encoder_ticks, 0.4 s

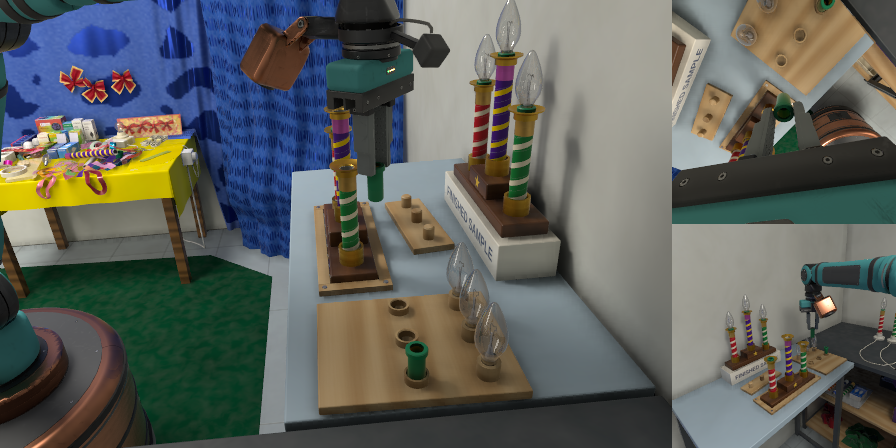R joints 22 23 68 0 89 -161, 824 -316 218, 0 0 -100, -65 -76 0, 24. Camera 739 -896 430, 5 89 -45, 99 -9 -6
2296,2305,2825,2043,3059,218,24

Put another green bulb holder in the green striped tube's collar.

2232,2248,2872,2043,3071,282,0
